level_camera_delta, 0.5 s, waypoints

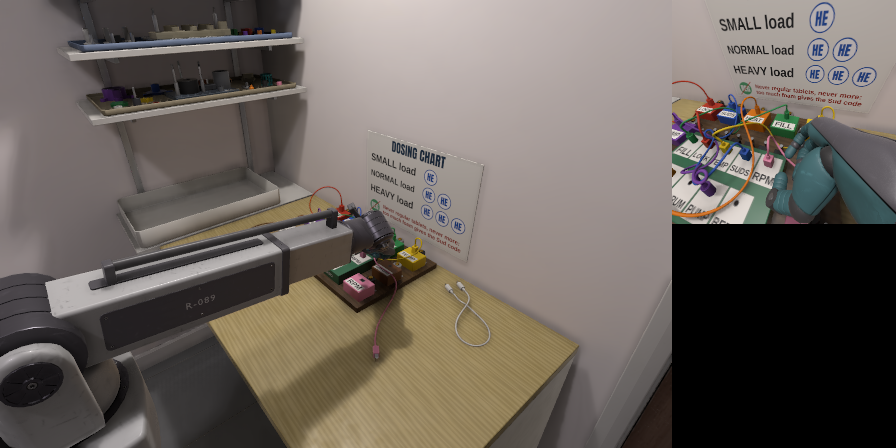R 67 588 886, -45 78 43, 79 13 60, 7, tips 17 29 104, 18 67 105, 6 36 87, -9 31 78, -20 34 73. Base. Camera 693, -1 49 87, 100 3 0

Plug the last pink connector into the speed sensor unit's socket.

R500496491497501499501t500499500i500500500m500500500r499500501l501499498 B500500500
